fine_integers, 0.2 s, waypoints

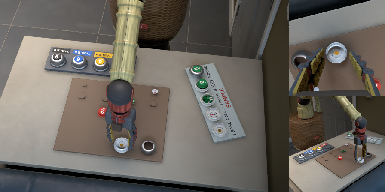R 812 45 52, 0 0 -100, -11 -99 0, 61. Base. Camera 1612 243 1426, -59 -9 -80, -18 98 2
81229,4478,5188,31328,-1797,-31,6093,0,0,0

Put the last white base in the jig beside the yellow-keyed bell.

81229,4478,4388,31338,-1794,-5,6097,64,12,0
